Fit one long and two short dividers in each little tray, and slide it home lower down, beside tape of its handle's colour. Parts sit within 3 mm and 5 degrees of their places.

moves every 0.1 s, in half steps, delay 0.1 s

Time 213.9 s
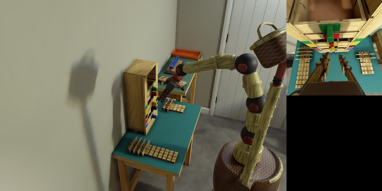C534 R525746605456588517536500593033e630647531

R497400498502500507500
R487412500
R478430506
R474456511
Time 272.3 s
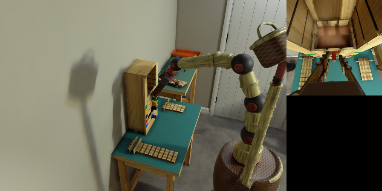C534 R514739608454587518536500593032e625649534

hold
hold
hold
hold
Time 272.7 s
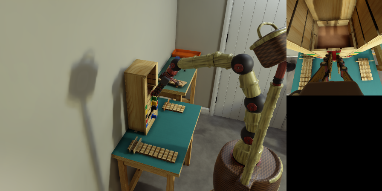C534 R514739608454587518536500593014e625649534

hold
R515496496
R530496490
R553496479
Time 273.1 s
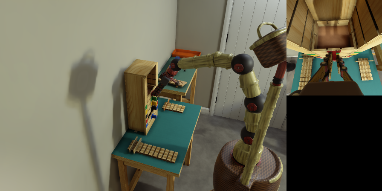C534 R515739608454587518536500593013e625648533

R572496474
R581494471
R581494471
R581496471
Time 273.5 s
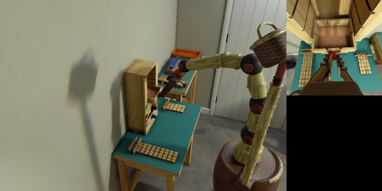C534 R528739603453586518536500593013e636645526

R583496469
R583496469
R583496469e550492452
R577500473e545494456
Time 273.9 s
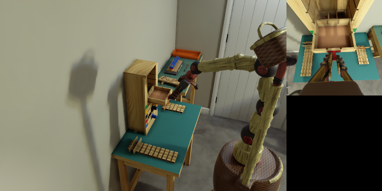C534 R546739596453586518536500593013e649644515

R568508476e536498462
R546534484e515502483
R522560494e492502507
R507584500e475504527
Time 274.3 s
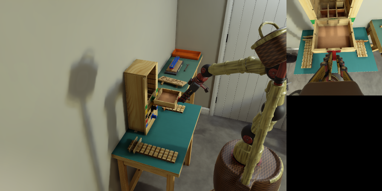C534 R559741591453586518536500593013e656643507

R504596501e467506538
R504598501e461508543
R504598501e456512550
R503598500e452516554
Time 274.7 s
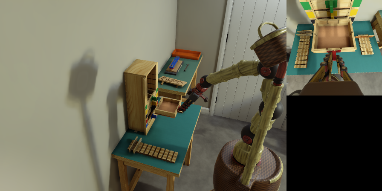C534 R561764591454587518536500593013e649644515

R503600500
R503600500
R503598502
R503590502
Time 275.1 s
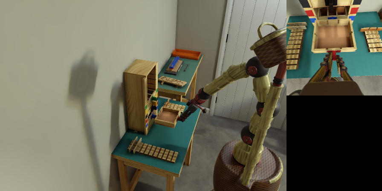C534 R560787591454587518536500593013e639650526

R503580500
R503556500
R500532500
R500510500
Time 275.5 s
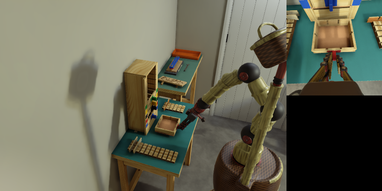C534 R561805591454587518536500593013e634662532

hold
hold
hold
hold
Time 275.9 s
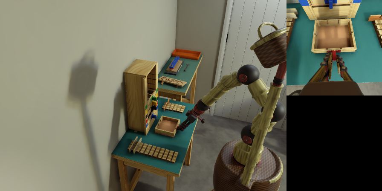C534 R561807591454587518536500593013e634664532

R502496501
hold
R500494500
hold
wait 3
